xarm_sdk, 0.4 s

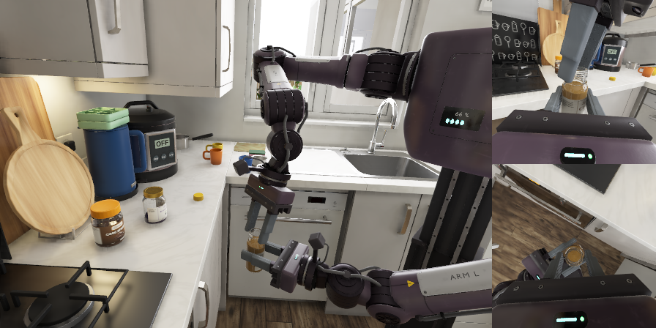R 435 -292 135, 26 -5 -96, -18 -98 0, 42. L 438 -301 84, 31 -95 0, -95 -31 0, 42. Camera 801 42 477, -65 -68 -34, -73 68 4
right.set_servo_cartesian([435.2, -292.3, 134.7, -180.0, -15.6, -10.7])
right.set_gripper_position(327)
left.set_servo_cartesian([438.0, -301.3, 83.7, -30.2, -89.9, 138.4])
left.set_gripper_position(325)

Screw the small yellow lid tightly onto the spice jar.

right.set_servo_cartesian([434.6, -292.1, 134.6, -179.8, -15.7, -10.7])
right.set_gripper_position(454)
left.set_servo_cartesian([438.1, -300.9, 84.2, 5.4, -89.7, 102.9])
left.set_gripper_position(248)
